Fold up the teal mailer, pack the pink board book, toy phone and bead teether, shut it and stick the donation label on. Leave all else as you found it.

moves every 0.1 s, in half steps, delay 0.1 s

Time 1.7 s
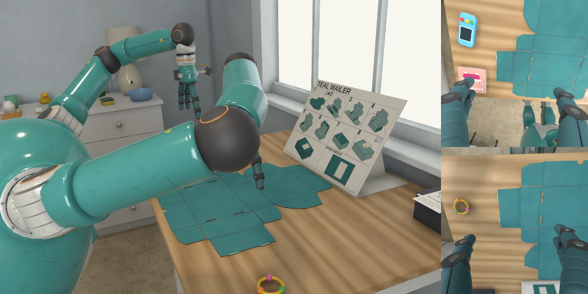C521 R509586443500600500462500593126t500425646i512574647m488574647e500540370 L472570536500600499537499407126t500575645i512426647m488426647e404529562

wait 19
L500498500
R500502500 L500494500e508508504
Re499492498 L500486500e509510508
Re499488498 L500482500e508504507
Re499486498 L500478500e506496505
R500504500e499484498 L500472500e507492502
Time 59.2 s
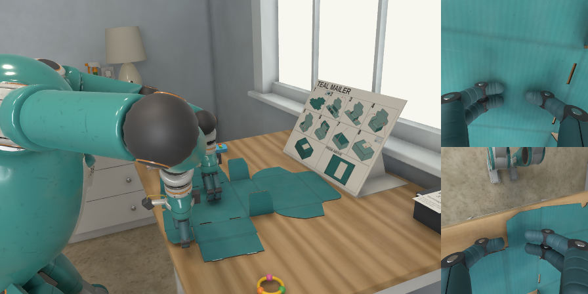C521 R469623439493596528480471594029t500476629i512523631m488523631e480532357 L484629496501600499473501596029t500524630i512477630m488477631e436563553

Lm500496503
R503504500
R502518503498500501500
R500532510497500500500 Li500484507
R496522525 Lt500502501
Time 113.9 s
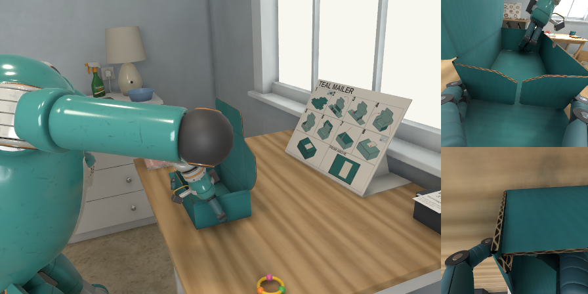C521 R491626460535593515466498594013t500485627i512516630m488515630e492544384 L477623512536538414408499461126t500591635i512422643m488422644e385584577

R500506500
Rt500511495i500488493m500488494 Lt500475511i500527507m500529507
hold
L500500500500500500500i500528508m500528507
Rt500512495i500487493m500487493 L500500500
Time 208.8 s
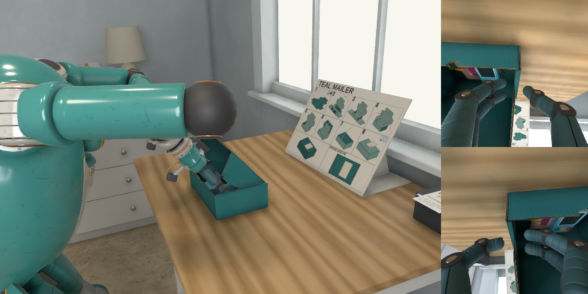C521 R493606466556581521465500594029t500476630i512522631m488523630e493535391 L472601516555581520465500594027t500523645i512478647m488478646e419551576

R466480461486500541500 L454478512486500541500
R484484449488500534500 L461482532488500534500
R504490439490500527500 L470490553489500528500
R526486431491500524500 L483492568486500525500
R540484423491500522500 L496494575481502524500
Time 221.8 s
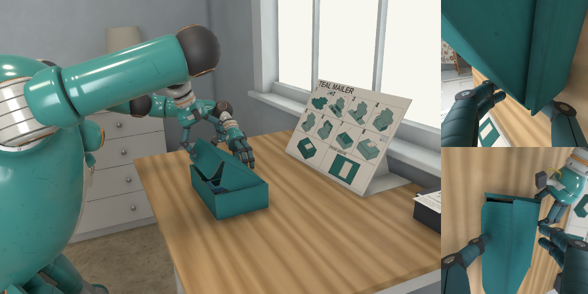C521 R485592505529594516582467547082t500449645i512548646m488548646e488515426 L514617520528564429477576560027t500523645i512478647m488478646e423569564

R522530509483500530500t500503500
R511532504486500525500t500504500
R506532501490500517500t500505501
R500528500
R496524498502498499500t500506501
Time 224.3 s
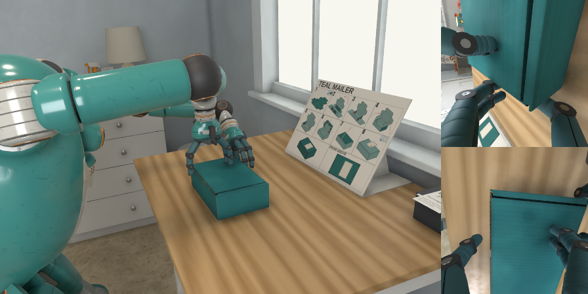C521 R484607504500600500587500550112t500437645i512566646m488567646e488528432 L514616522528565429476576561028t500523645i512477647m488478646e423568565

R496510498i500498501m500496500 L484440582523500508500
Ri500496502m500495501 L474436579528500511500e487430540
R497510500i500495502m500495501 L466434575532500513500e484426539
Ri500494502m500494502 L450440563534500515500e470434540
Ri500494501 L433452548534500515500e458442541
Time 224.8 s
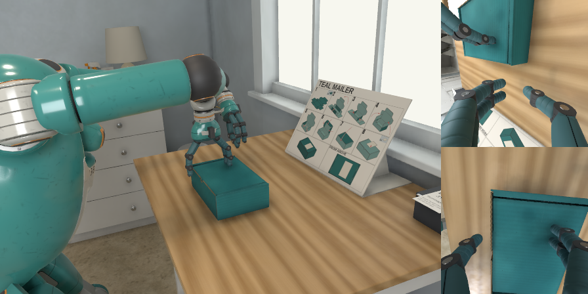C521 R484608504500600500587500549112t500437646i512567646m488566646e488529433 L509602542523579443472561574028t500523645i512478647m488478646e421552574

Ri500493501m500494501 L426456538535500514500
Ri500493501m500494501 L427462532532500513500
Ri500493502 L453478520520500510500
Ri500493502m500494502
Ri500492502 L500500500
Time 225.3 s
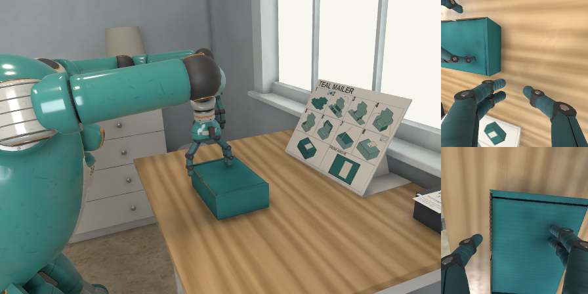C521 R484608504500600500587500549110t500437646i512565646m488564646e488528433 L491590554512595471465531588028t500523645i512478646m488478646e410539583

Rm500494502
Ri500492502m500494502 Lt500501500m500499500
Ri500492502 Lt500508503i500493503m500492503
Ri500492501m500493501 Lt500525505i500476504m500476504
Ri500492501 Lt500539503i500462503m500462503
Ri500492501 Lt500543497i500461498m500461498
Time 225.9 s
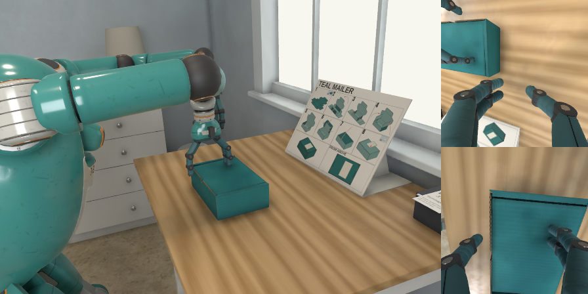C521 R484608504501600500587500549108t500437646i512563647m488563647e488528433 L490590554511595471465531588046t500532649i512469649m488469649e410539583

Lt500528496i500470496m500470496
Lt500515496i500483496m500483496
hold
hold
R510478480497502500500t500503500i500491501m500492501 L506502488503512498500t500497499i500503499m500503499
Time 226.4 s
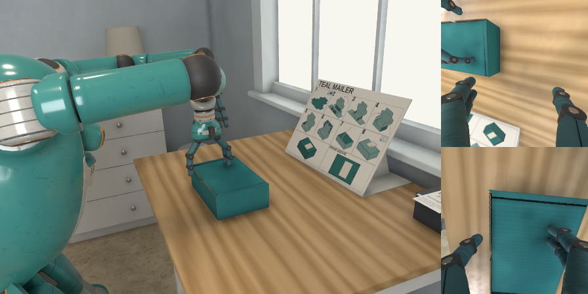C521 R484608505500600500587500549107t500437646i512562646m488562646e488528433 L490590554511595471465531588126t500574646i512427647m488428647e410539583

R530450460496504495500t500511500i500486500m500487500 L512504476506524495500t500488500i500512500m500511500
R559450438499508488500t500511500i500489500m500489500 L514502472509528496500m500511500
R576476421498512484500t500509500i500489500m500489500 L512502473508526497500t500490499i500511499m500511499
R584492412497514480500t500505500i500488500m500488500e514474425 L514504475508526497500t500493499i500510499m500510499
R587494413497512480500t500505500i500489500m500489500e509476428 L514504475508528497500t500494500i500511500m500511500
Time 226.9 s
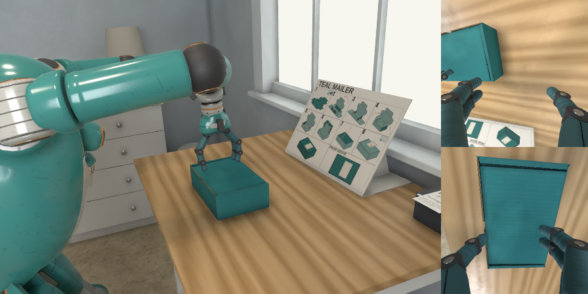C521 R496600492509600498589493544082t500448646i512547647m488548647e491522421 L493590549509596474483527595106t500562646i512439647m488439647e415540580

R589494411499512478500t500507500i500488500m500489500e506484428 L512504476506528495500t500495500i500512500m500512500
R587492410498514477500t500509500i500488500m500488500e502486429 L514502475506526495500t500494500i500512497m500513497
R586496408498514477500t500509500i500488500m500488500e500490433 L512506473508526497500t500493500i500512493m500512493
R587496410499514478500t500510500i500493500m500488500e496492435 L512504473508528497500t500492500i500513486m500513486
R589496409499512478500t500512500i500494500m500494500e494494439 L512504473506528495500t500491498i500512487m500512487
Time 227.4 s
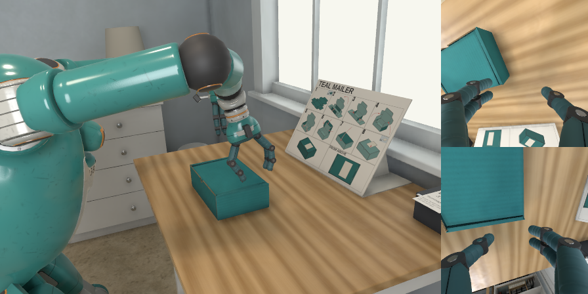C521 R520598468528596495591475533054t500458646i512529647m488530647e492517401 L497591542507597479509521597077t500553646i512458644m488458644e421540576

R589494411498512477500t500512500i500496500m500496500 L514502472506526495500t500491494i500511491m500511491
R586498411498514477500i500499500 L512506473508526497500t500490491i500510497m500510497
R589496411498516474500t500507498i500492498m500492498 L514504475509528496500t500490488i500506499m500506499
R589500409498516471500t500504500i500499500m500499500e493506460 L512504473506528495500t500488489i500505500m500505500
R587502413497518470500t500508498i500494498m500495498e494508469 L512504476506526495500t500491493i500504500m500504500
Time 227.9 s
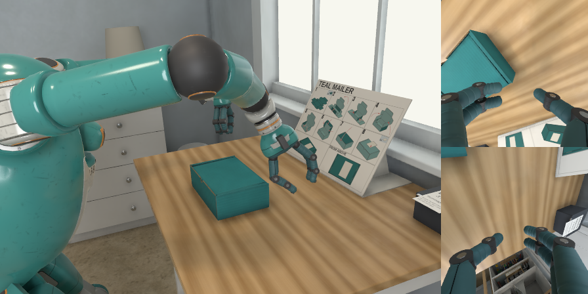C521 R544597444547587489587456522032t500473645i512523647m488522647e491518386 L500592535506599484534513593045t500537637i512475631m488475631e427540571

R587502413498520467500t500516495i500490497m500490497e496516475 L512504476506526495500t500493497
R586506411496520465500t500500501i500502500m500502500e498524477 L512504473508528497500t500494499
R589502411498520464500t500495502e498526481 L512500473508526497500t500495500i500501500m500501500
R587508410498518467500e502528493 L511506474508524497500t500495499i500501499m500501499
R589504411498518467500m500504501 L514504475506526495500t500493498i500505498m500505498
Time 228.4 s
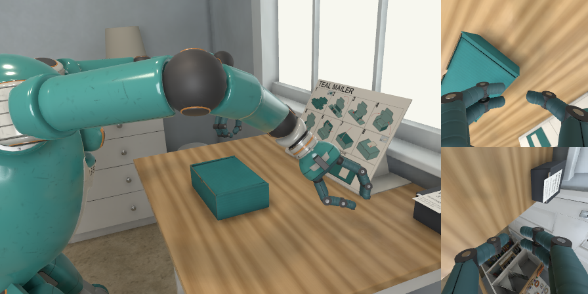C521 R569597420568570477573432509022t500480645i512519646m488519646e490522379 L503593529506599489557506582029t500525629i512479631m488479631e432540566

R582502419499518468500 L514502475506528495500t500499500i500501500m500501500
R550506450499512478500 L507504482505518496500t500496499i500504499m500504499
R516502485 Lt500501501i500498501m500498501
hold
hold
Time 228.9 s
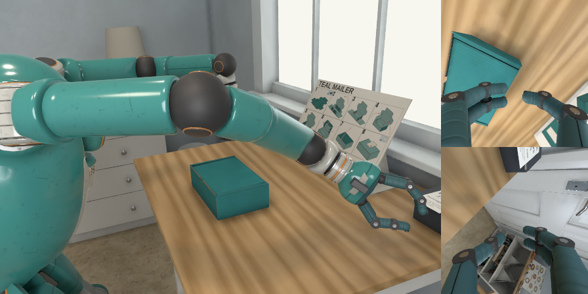C521 R586598403578554467557418502028t500477645i512522646m488522646e491529380 L506594524508599493571500571021t500520628i512482630m488482630e435539562

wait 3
L500500500
hold
hold
B500498502
B499494508
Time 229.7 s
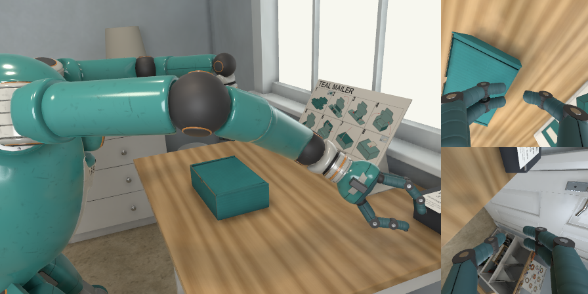C521 R585598404578554467557418502028t500477645i512522646m488522646e491529380 L506594524508599492570500571024t500521629i512480630m488480630e435540562

L502500499 B499487517
R500500497 B499479526
B498473534
B498470539
B498467542
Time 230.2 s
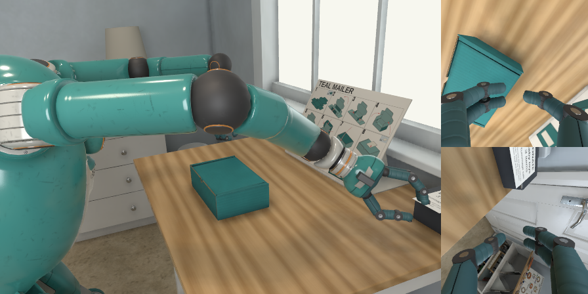C521 R592598413580554474557418507028t500477645i512522646m488522646e498529380 L502594525508599493564500577024t500521629i512480630m488480630e429540558

B498466543
B498467543
B498470540
B498474534
B499479527
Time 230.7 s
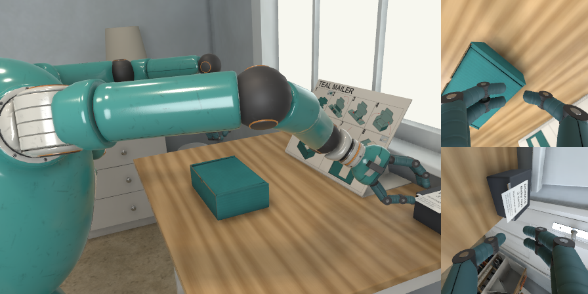C521 R601598430583554487555418515028t500477645i512522646m488522646e514529384 L495594527509599495551500586024t500521629i512480630m488480630e417540549

B499485520
B499492511
hold
hold
hold
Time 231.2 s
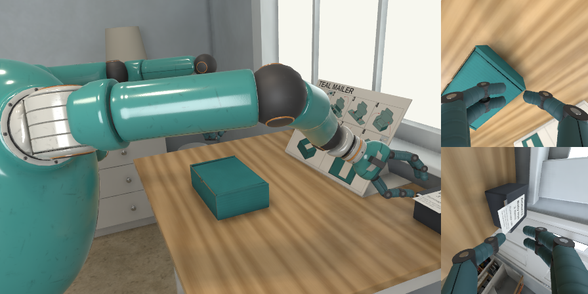C521 R603598436584554491554418518028t500477645i512522646m488522646e520529386 L492594528510599495547500588024t500521629i512480630m488480630e413540544

hold
hold
R505532496505500484500t500501500m500499500
R509562496510498470500t500509498i500495499m500494499
R515570496512498469500t500503500i500498500m500497500
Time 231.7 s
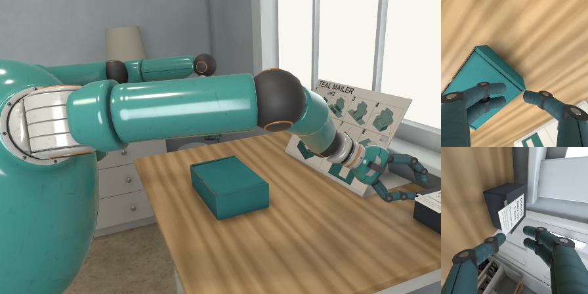C521 R604602436588547493548414516028t500477645i512522646m488522646e519531386 L492593528510599495547500588024t500521629i512480630m488480630e413539544

R525550496510498473500t500507498i500495499m500494499
R532530499505498484500t500517493i500486496m500486495
R534514499502498493500t500502500i500499500m500498500
R523502500t500494503i500503502m500504502
Rm500507503
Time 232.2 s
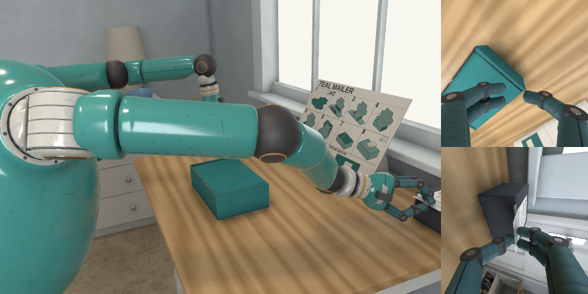C521 R611611435594533496533406511006t500489642i512513644m488512644e519546391 L492593528510599495547500588024t500521629i512480630m488480630e413540544

hold
hold
Rt500505500i500495500m500495500
hold
Rt500506500i500495500m500495500
R502500499t500505500i500495500m500495500
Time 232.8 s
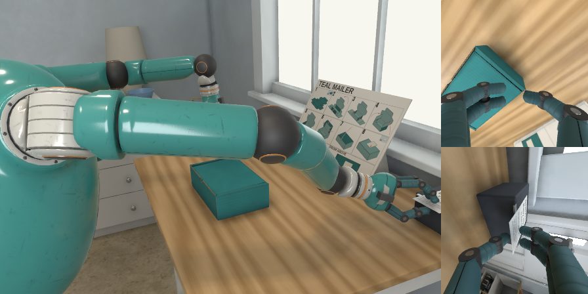C521 R612611435594533497533406511013t500485646i512515647m488514647e518547391 L492594528509599495547500588024t500521629i512480630m488480630e413540544

Rt500505500i500495500m500495500
Rt500505500i500495500m500495500
Rt500505500i500495500m500495500
Rt500504500i500497500m500495500
Rt500507496i500494497m500495497
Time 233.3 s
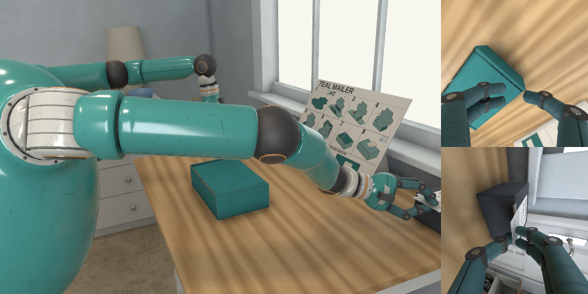C521 R612611435594533497533406511000t500492646i512509647m488508647e518547391 L492594528510599495547500588024t500521629i512480630m488480630e413540544

Rt500514492i500488494m500490495
Rt500520488i500483491m500486492
R498502501
R498502501500500500500i500483492m500485492
Rm500485493
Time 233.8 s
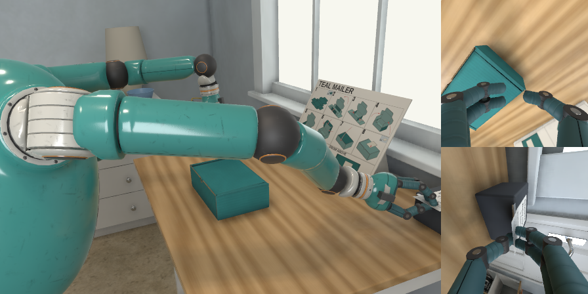C521 R612611435594533497533406511000t500494645i512508646m488506646e518547391 L492594528510599495547500588024t500521629i512480630m488480630e413540544

R497502500500500500500
hold
hold
hold
R491492502500500503500e503482498
R478474501498500507500
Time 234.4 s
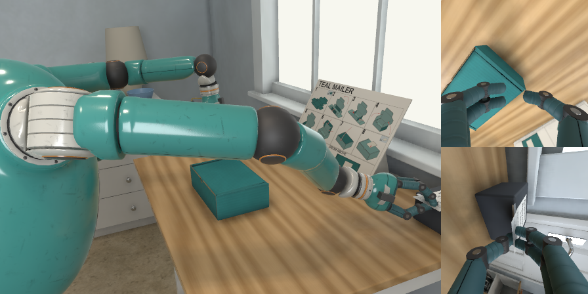C521 R612611435595532497532406511000t500494645i512508646m488506646e518547391 L492594528509599495547500588024t500521629i512480630m488480630e413540544

R464452502495500514500
R462430499494502519500
R463420500494502525500e499416466
R461412502492500529500e495414466
R453414508492500526500e491424472
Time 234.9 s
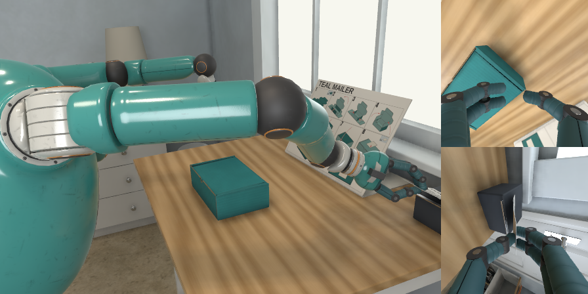C521 R604598435589545495545412515000t500495644i512507646m488506646e520531384 L492593528510599495547500588024t500521629i512480630m488480630e413540545

R439430516493500520500e491442482
R423458530496500511500e493460498
R411482544
R402498553500500497500
R401504554501500494500
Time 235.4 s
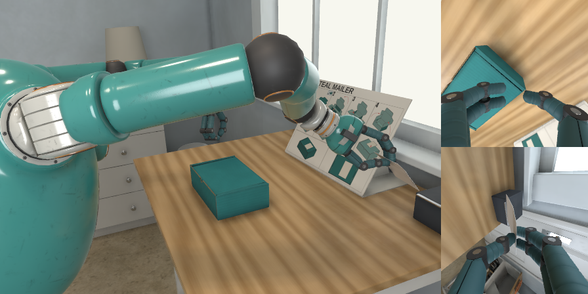C521 R585583441582557493557420520000t500495644i512507646m488506646e518518381 L492594528509599495547500588024t500521629i512480630m488480630e413539544

R400504553501500494500e501500544
R400504553502500496500e498498554
R399504555502500496500e497506562
R399504555504500495500e495510566
R398510554501498494500e491512574
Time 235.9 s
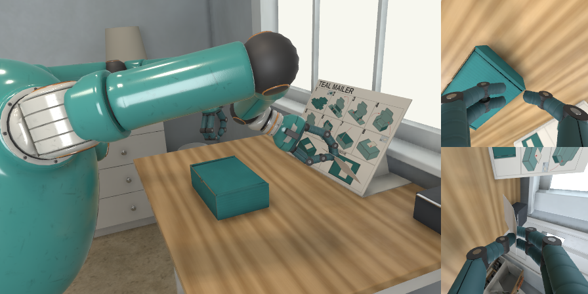C521 R561584454585553494553417519000t500495644i512507646m488506646e518518393 L492593528510599495547500588024t500521629i512480630m488480630e413539544

R400504553501498494500t500517491m500484492e486512578
R398504554502500496500e479516586
R398508554502500496500e471508592
R399504555501500494500e453486605
R398506554501500494500e438470611
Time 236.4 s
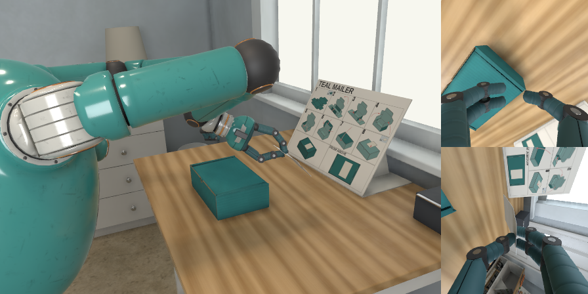C521 R530586470587549497549414518000t500495644i512507646m488506646e513521415 L492594528509599495547500588024t500521629i512480630m488480630e413540544

R398504554502498496500e423464610
R398506554502498496500e412466603
R400502553502500496500e399470598
R400506553502500496500e390476590
R421504541e408480564
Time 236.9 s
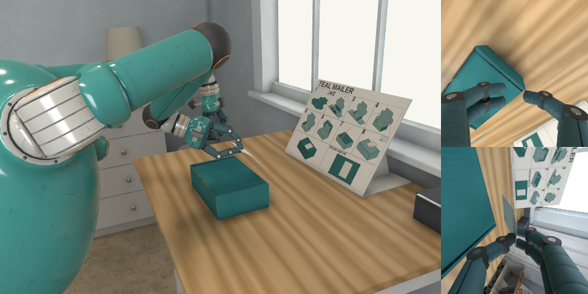C521 R506586483589545498544412517000t500495644i512507646m488506646e491513443 L492593528510599495547500588024t500521629i512480630m488480630e413539544

R462502519502500499500
R492502503500500500500
hold
hold
hold
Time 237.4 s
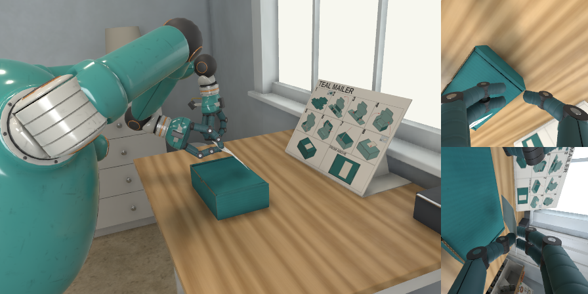C521 R492587489590543498542411516000t500495644i512507646m488506646e479511452 L492594528509599495547500588024t500521629i512480630m488480630e413540544

hold
R500498500
hold
hold
hold
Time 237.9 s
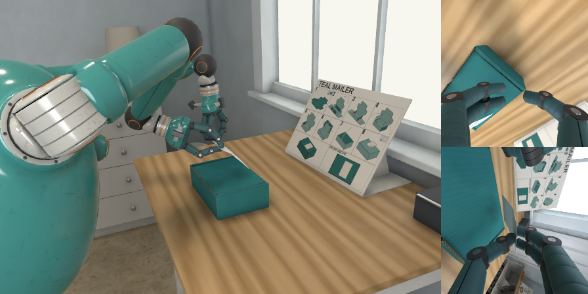C521 R492587489590543498543411516000t500495644i512507646m488506646e479511452 L492594528509599495547500588024t500521629i512480630m488480630e413540544

R501522502502500496500 L511506482
R501542502502500493500 L524512465
R497548500 L529516456
R495540496 L530512457
R490536497498500507500 L528512457
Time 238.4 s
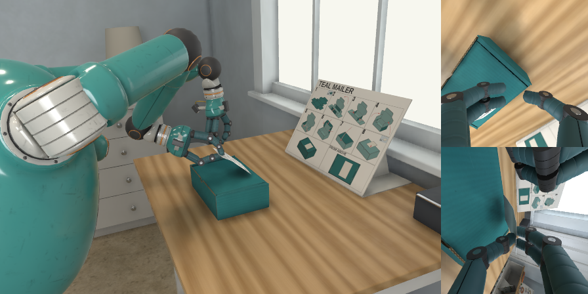C521 R492594489592540499540410515000t500495644i512507646m488506646e477517454 L496596522509599495547500588024t500521629i512480631m488480630e418541541

R489532496497500512500 L528514457
R489532496495500514500t500516491m500483491e506508498 L528514457
R489530496494498515500 L527512460
R493516498 L516508475
hold
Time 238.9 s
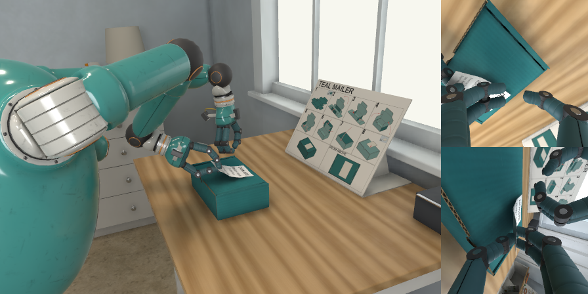C521 R489603488587549497548414519000t500495644i512507646m488506646e478522454 L504599511509599495547500588024t500521629i512480631m488480630e426543533

hold
hold
L500500500
hold
R502502499
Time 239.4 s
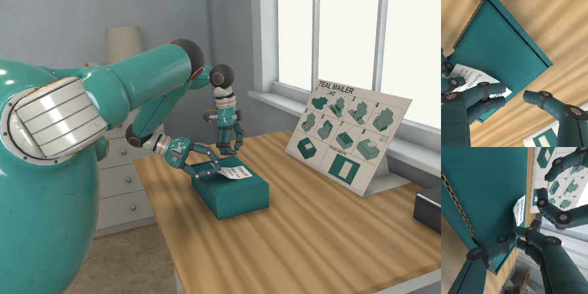C521 R489603488587550498549415519000t500495644i512507646m488506646e479522454 L504600510509599495547500588024t500521629i512480631m488480630e427543532

hold
hold
hold
L513514468
L522530436
